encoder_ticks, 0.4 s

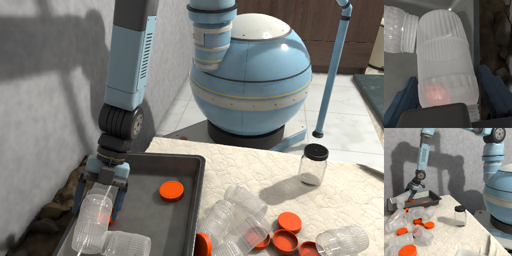R joints -45 68 -12 98 -1 -21 -24, 789 432 54, 53 27 -80, 81 -42 40, 80. Camera 833 977 618, -41 -71 -57, -85 52 -4
1535,2826,1916,3159,2038,1808,1776,80

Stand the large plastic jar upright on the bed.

1536,2825,1917,3159,2038,1809,1776,72
